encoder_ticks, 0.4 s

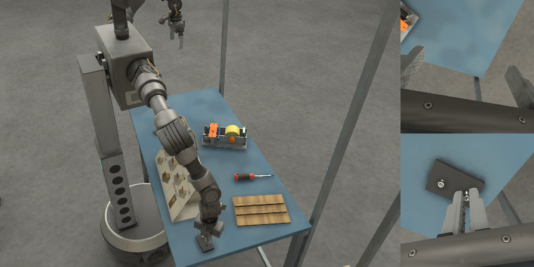R joints 59 97 -126 78 -24 15 -139, 120 -761 902, 0 0 -100, 62 -78 0, 8. L joints 135 24 -96 130 -71 39 -159, 361 139 1333, 0 0 -100, 0 100 0, 110. Torso joints 903. Base. Camera -248 -1452 2124, 33 69 -64, 91 -42 0
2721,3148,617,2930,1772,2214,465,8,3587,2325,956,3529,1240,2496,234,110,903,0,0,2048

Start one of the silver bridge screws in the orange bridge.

2753,3113,791,3014,1571,2112,403,0,3587,2325,956,3530,1241,2496,235,110,903,0,0,2048
